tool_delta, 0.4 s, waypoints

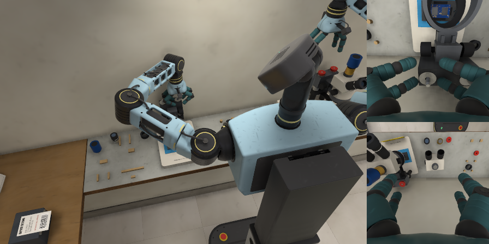R 485 584 883, 0 100 0, -98 0 -19, 101, tips 18 -59 131, 19 59 131, -19 59 131, -19 -59 131. L -85 829 888, 0 100 0, -98 0 -19, 30, tips 19 23 109, 19 -23 109, -19 -23 109, -19 23 109. Base. Camera 1875, -6 73 68, 100 8 0

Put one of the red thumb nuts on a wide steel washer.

R500500500t500499500i500500500m500500500r500500501 L502498470500500500501t500499500i500500500m500500500r500500500 B500500500
